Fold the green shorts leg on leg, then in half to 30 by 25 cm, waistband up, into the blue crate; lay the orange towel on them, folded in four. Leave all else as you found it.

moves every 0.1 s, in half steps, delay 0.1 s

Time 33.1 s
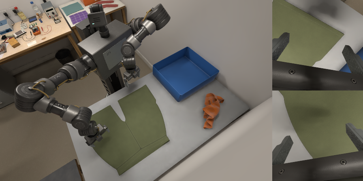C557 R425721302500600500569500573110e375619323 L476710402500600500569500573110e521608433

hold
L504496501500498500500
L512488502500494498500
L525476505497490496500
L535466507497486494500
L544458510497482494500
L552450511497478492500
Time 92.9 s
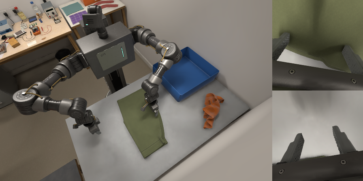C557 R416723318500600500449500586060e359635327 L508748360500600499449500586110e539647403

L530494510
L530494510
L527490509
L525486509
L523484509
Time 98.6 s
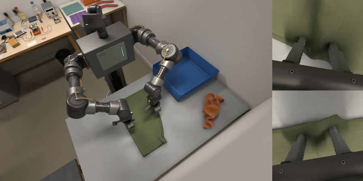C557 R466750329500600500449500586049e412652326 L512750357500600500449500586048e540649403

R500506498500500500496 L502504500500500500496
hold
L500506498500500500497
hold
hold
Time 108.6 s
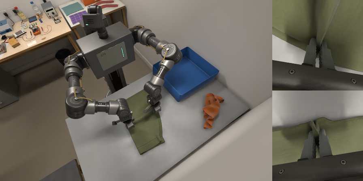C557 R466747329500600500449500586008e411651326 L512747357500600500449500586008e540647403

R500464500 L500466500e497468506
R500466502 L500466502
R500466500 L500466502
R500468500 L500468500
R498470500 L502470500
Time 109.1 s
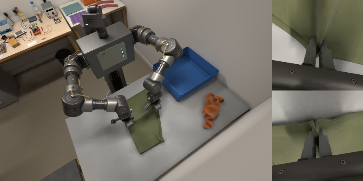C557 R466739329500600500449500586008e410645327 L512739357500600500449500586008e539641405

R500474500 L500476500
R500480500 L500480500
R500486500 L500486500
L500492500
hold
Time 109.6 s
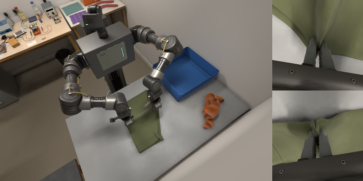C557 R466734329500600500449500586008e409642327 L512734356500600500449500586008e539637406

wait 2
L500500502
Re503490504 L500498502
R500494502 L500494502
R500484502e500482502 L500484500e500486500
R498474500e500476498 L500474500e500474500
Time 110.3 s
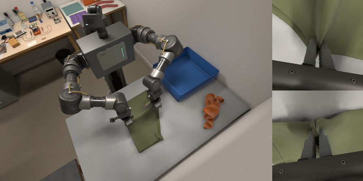C557 R466733329500600500449500586008e409640328 L512733357500600500449500586008e539637406

R498464500e500464498 L500464500e500462498
R498454500e500454500 L500456502e500456500
R500444500e498448502 L500446502e500448502
R500442500e498446502 L500442502e500446502
R500444502e500448500 L500444500e498448502
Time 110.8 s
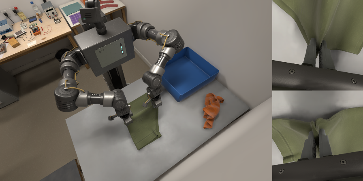C557 R466725329500600500449500586008e409631328 L512725356500600500449500586008e539628406

R498450502e500452500 L500450500e500452500
R498454500e500454500 L500454500e500454500
R500454500e500454500 L500454500e500454500
R500452500e500452500 L500450500e500450500
R500450500e500452500 L500450502e500450500
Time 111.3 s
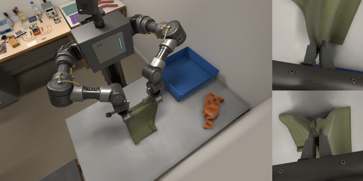C557 R466711329500600500449500586008e409619328 L512711356500600500449500586008e539615406

R500450500e500450500 L500450502e500450500
R500450500e500450500 L500450500e500450500
R500452500e500450500 L500450500e500450500
R498452500e500452500 L500452500e500452500
R498452502e500452500 L500454502e500452500
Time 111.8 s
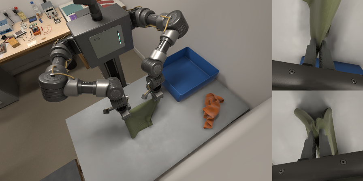C557 R466700329500600500449500586008e409607328 L512700356500600500449500586008e539603406

R498450502e500452500 L500452502e500452500
R500448500e500450500 L500450502e500450500
R500448500e500448502 L500448500e500448500
R500450500e500450502 L500450500e500450500
R500454500e500452500 L500452500e500452500
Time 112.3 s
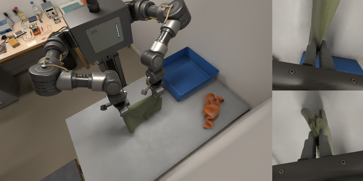C557 R466687329500600500449500586008e409595328 L512687357500600500449500586008e539591406

R498456500e500456500 L500456502e500454500
R498460500e502458500 L500460502e500458498
R500468500e502464500 L500468502e500464498
R500480500e502476500 L500480500e500478498
Re502492500 L500492500
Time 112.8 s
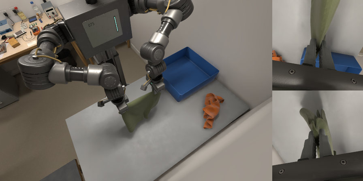C557 R466677329500600500449500586008e409584328 L512677356500600500449500586008e539581406

hold
hold
hold
R498496502
hold
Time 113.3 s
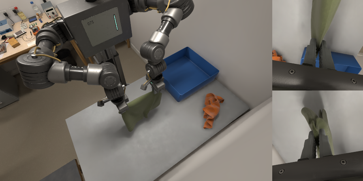C557 R466676329500600501449500586008e409583327 L512676356500600500449500586008e539580406

hold
L500498502
hold
R500498500
hold
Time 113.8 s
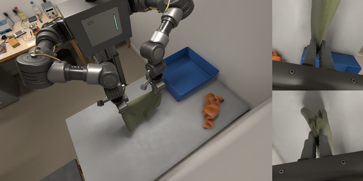C557 R466676329500600500449500586008e409583327 L512676356500600500449500586008e539579406

hold
hold
hold
hold
hold
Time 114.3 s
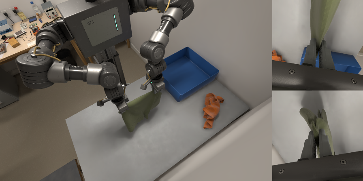C557 R466676329500600500449500586008e409583327 L512676357500600500449500586008e539579406

hold
hold
hold
hold
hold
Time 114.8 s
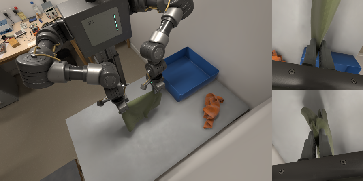C557 R466676329500600500449500586008e409583327 L512676357500600500449500586008e539579406

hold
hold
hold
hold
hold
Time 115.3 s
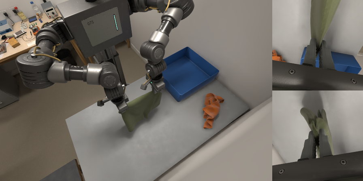C557 R466676329500600500449500586008e409583327 L512676357500600500449500586008e539579406

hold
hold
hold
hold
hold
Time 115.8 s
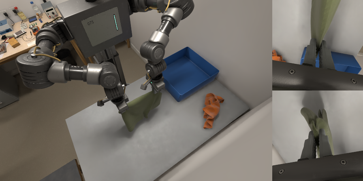C557 R466676329500600500449500586008e409583327 L512676357500600500449500586008e539579406

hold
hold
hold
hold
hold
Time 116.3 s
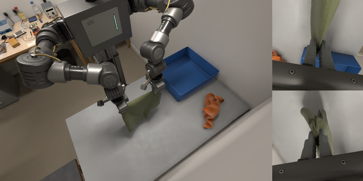C557 R466676329500600500449500586008e409583327 L512676357500600500449500586008e539579406

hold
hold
R498492500 L500492500
R498484500 L500484500
R498472502 L500472502
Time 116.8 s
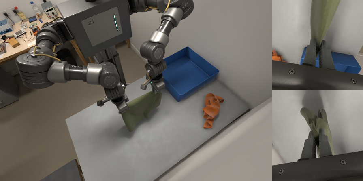C557 R466676329500600500449500586008e409583328 L512676356500600500449500586008e539579406

R498464502 L500464502
R500454502 L500454502
R500450500498500500500 L498452502
R498448502 L498450502
R498450502e494454517 L498450502
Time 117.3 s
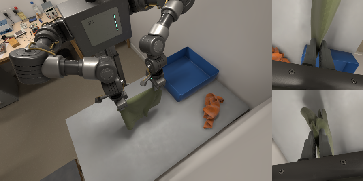C557 R466667329500600500449500586008e408578329 L512667356500600500449500586008e538574408

R498454502e497450521 L500454500
R498458500e496456519 L500458500
R498466502 L500468502
R500478500 L500478502
R500488500 L500488500
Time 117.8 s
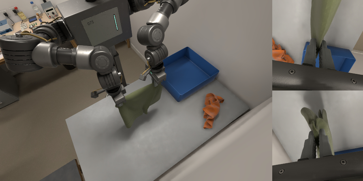C557 R466656330500600500449500586008e407568333 L512656357500600500449500586008e537567411

hold
hold
hold
hold
hold
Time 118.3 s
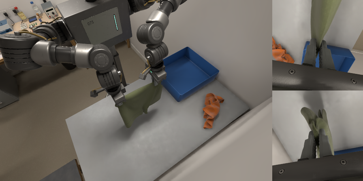C557 R466655329500600500449500586008e406567333 L512655357500600500449500586008e537566411

hold
hold
hold
hold
B500500504
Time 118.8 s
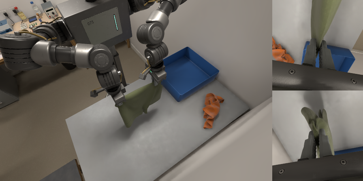C557 R466655329500600500449500586008e407567333 L512655357500600500449500586008e537566411

B500500513
R500498500 B500500526
R504498501 L504500503500498500500 B500500539
B500500552
L507498505 B500500561
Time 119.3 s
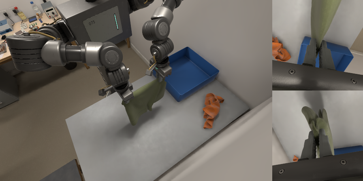C557 R477655333500600500442500582008e415567332 L520655364500600500442500581008e540566418

R503498504498498500500 L505498505 B500500569
R501498504 B500500574
B500500578
B500500577
B500500577
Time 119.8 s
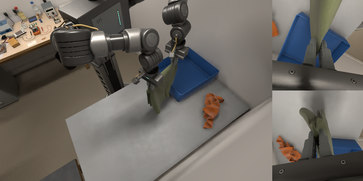C557 R510655352500600499422501563008e449567334 L543655393500600500422500563008e548566449

B500500572
B500500566
B500500560
B500500548
B500500538
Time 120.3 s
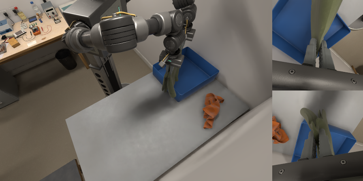C557 R534655376500600499409501542008e481567344 L557655424500600500409500542008e547566481

R497498496 L497498496 B500500525
B500500512
R495498495 L497498494
R495500495
hold
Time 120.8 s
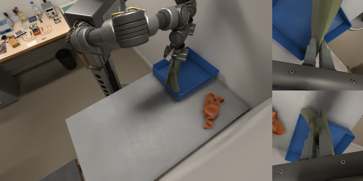C557 R539655382501600499407501536008e490567349 L559655432500600500407500536008e545566490

hold
hold
hold
hold
hold
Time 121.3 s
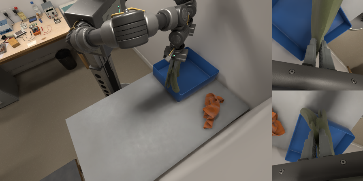C557 R539655382501600499407501536008e490567348 L559655432500600500407500536008e545566490

hold
hold
hold
hold
R500498502500502500500 L504500501500502500500
R503498504498504498500 L508500501500504498500
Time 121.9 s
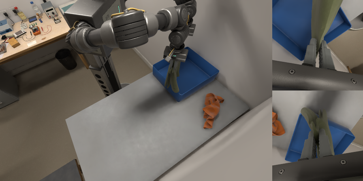C557 R539655382501600499407501536008e490567348 L559655432500600500407500536008e545566490

R505500505498506498500 L516500502498506498500
R507500509497508496500 L523498503497508496500
R511500511497510496500 L529498504497510496500
R514498514497512496500 L533498504497512496500
R514498516496514497500 L539500505495514495500
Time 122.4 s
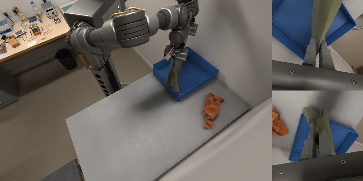C557 R541655384503600498409503541008e491567350 L563655432502600498409502542008e546566491

R516500518495516495500 L543500504495516495500
R517500520495516493500 L545500504495516493500
R519500520495518493500 L547498504495516495500
R517500520495518495500e514496530 L547500504495516495500
R519500520495518495500e513490537 L545498502495518493500
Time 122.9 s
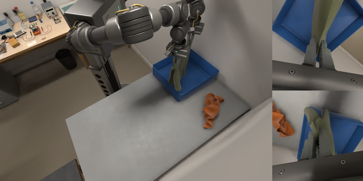C557 R545655388506600494416509553008e495568355 L574655433505600494415508553008e547567492

R519498522495516495500e511488539 L545500502495518493500
R519498522495516495500e511490539 L545498502495518493500
R519498522495518495500 L545500502495518495500
R519500522495518493500 L544500500495518495500
R519500522495518493500 L544500500495516495500
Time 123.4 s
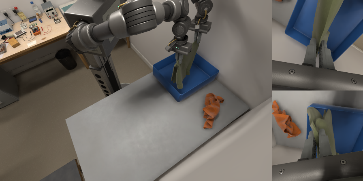C557 R550655393509599489425514565008e498566364 L585655433509599489425514565008e548569493

R519500522495518495500 L542500500495516493500
R521498523495518495500 L542498500495518493500
R521500523495516495500 L542498500495518493500
R521500523495516495500 L542498499495518493500
R519500524495516495500e510498549 L540500499495516495500
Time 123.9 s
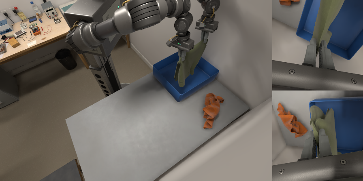C557 R555656398512598483436521574008e502568373 L596656433512598483436520574008e549571493

R519500522495516495500e507492552 L538500497495516495500
R517498520495514495500e504494548 L534500500495514495500
R514498516495512495500e505500536 L526498499495512495500
R512498515497510496500e506504528 L522498499497510494500
R509498511498508498500e505506522 L516498500497508496500
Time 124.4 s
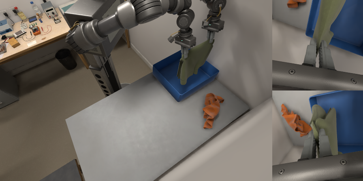C557 R560656403514597478447526581008e504568384 L605656432513597478447526581008e550574492

R507500505498506498500e502504516 L512500498498506498500
R503500504
R500498502 L502498500
hold
hold
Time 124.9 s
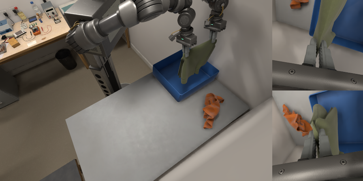C557 R562656405514596476451528582008e505569388 L608656432514596476451528583008e550575492

hold
hold
R498498498
hold
hold
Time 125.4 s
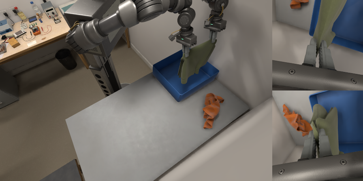C557 R562656405514596476451528582008e505568388 L608656432514596476451528583008e550575492

hold
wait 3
R498502502 L500502500
R498508502 L498508502
R497514504 L499514504
R497520504 L499520506
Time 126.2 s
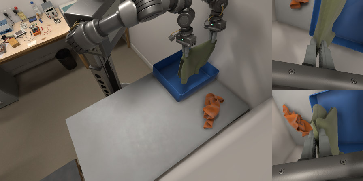C557 R561656405514596476451528582008e505569388 L608657432514596476451528583008e550576492

R497526506 L497526506
R497530506 L497530506
R499534506 L499534504500500498500
R499538504498500498500 L499538504498500498500
R498540502 L499538504
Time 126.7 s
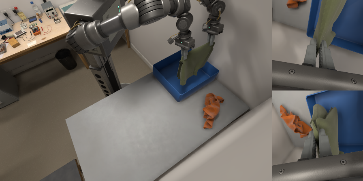C557 R561663406514596476451528582008e507573388 L607663434514596476451528583008e552579494

R498540502 L501538504
R498538502 L500538502
R498538502 L500540500500500498500
R500538500 L500540500
R500540500 L500540500
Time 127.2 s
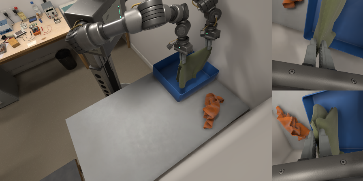C557 R561673407515596475451529582008e509580388 L607673434515596475451529582008e554585495

R502540498498500498500e507524507 L502538498498500498500
R503538496e507524507 L503538496
R507536491e507524505 L507536491
R508532485 L510532487
R512526480e505526489 L514526480
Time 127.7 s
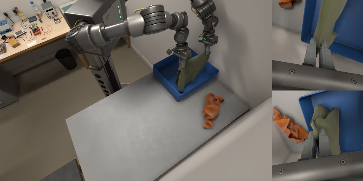C557 R562682406515595474451530582008e511586389 L608682434515595474451530582008e555592493

R515518476e504528483 L515518478
R515512476498500498500e504526487 L513512476498500498500
R511508478 L512506480
R508502487 L508502487
R505500491 L507502491
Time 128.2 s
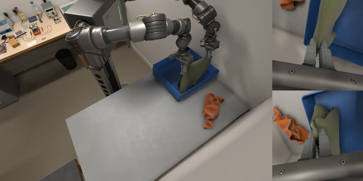C557 R565688401516595473451531582008e512592387 L611688428515595473451531582008e554599486

R501500496
R500500498
hold
L500498500
hold
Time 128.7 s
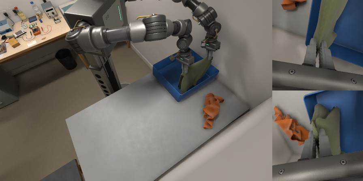C557 R566688399516595473451531582008e512593386 L612688427516595473451531582008e553600484

L500498500
hold
hold
hold
hold
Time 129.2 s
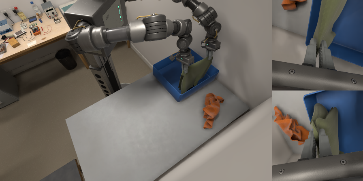C557 R566688400516595473451531582008e512593386 L613688427516595473451531582008e553601484

hold
hold
hold
hold
R496502503 L497502504
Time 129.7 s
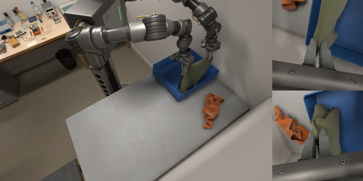C557 R566688400516595473451531582008e512593386 L612688427516595473451531582008e553601484

R495506507 L495506507502502500500
R492512513502500502500 L492512513
R488516516 L488516516502500502500
R484522518504500501500 L486522520504500501500
R483526522504500503500 L485524522504500501500
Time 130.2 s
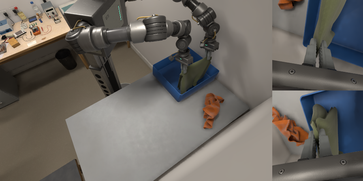C557 R565690401515595474451530582008e512594387 L611690429515595474452530582008e554601486

R481528525504500503500 L481528525504500503500
R481528525504500503500 L481528525504500503500
R481528525 L481530525504500503500
R481528523504502503500 L481530525504500501500
R481528521 L483528522504500501500
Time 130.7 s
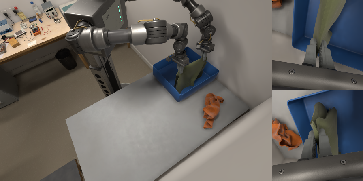C557 R561698407513597478450526583008e513599387 L607698435513597478451525583008e555602489

R481528521504500501500 L483526522504500501500
R481530523504500501500 L481528523504500503500
R483528522504500503500 L483528522504500503500
R483526520504500503500 L484526520504500501500
R484522518 L486522518504500501500
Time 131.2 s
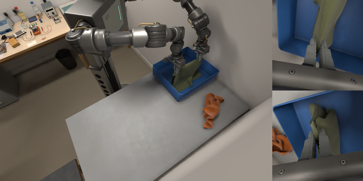C557 R557705413511598481450522584008e513605388 L603705440511598481450522584008e556604493

R490514513502500502500 L488516514
R491510509502500502500 L491510509
R495506505
hold
hold
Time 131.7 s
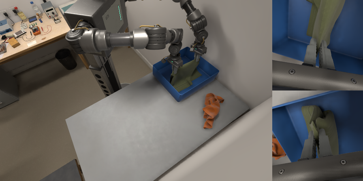C557 R554708416509598483450519584008e514608389 L600709443510598483450520584008e557606494

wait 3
R496500503 L499502504502500502500
R495504507502500500500 L495506507
R491510511502500502500 L491510511
R490514515502500502500 L490512515502500500500
R486516520502500502500 L489516522504500501500
